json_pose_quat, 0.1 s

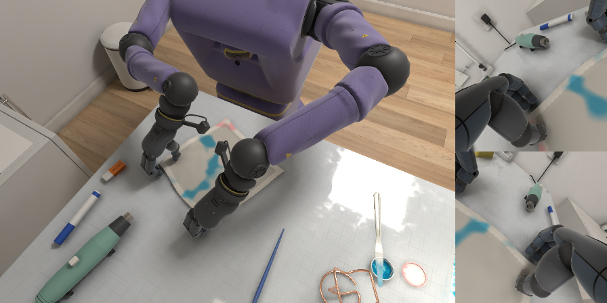R 693 53 771, 1 1 -100, 94 -35 0, 37, tips 17 14 106, 26 67 107, 7 67 107. L 761 223 771, 0 0 -100, -93 36 0, 38, tips 17 -13 105, 26 -67 106, 7 -67 106. Camera 904 383 1366, -45 -30 -84, -50 87 -5
{"right": {"position": [0.693, 0.053, 0.771], "rotation": [0.003, -0.822, -0.570, -0.007], "gripper": 0.037, "thumb": [0.017, 0.014, 0.106], "index": [0.026, 0.067, 0.107], "middle": [0.007, 0.067, 0.107]}, "left": {"position": [0.761, 0.223, 0.771], "rotation": [0.002, 0.565, -0.825, 0.002], "gripper": 0.038, "thumb": [0.017, -0.013, 0.105], "index": [0.026, -0.067, 0.106], "middle": [0.007, -0.067, 0.106]}}

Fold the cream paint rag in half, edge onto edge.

{"right": {"position": [0.692, 0.053, 0.767], "rotation": [0.000, -0.822, -0.570, -0.006], "gripper": 0.028, "thumb": [0.017, 0.019, 0.106], "index": [0.026, 0.062, 0.107], "middle": [0.007, 0.062, 0.107]}, "left": {"position": [0.760, 0.224, 0.766], "rotation": [0.002, 0.564, -0.826, 0.001], "gripper": 0.028, "thumb": [0.017, -0.018, 0.106], "index": [0.026, -0.062, 0.106], "middle": [0.007, -0.062, 0.106]}}
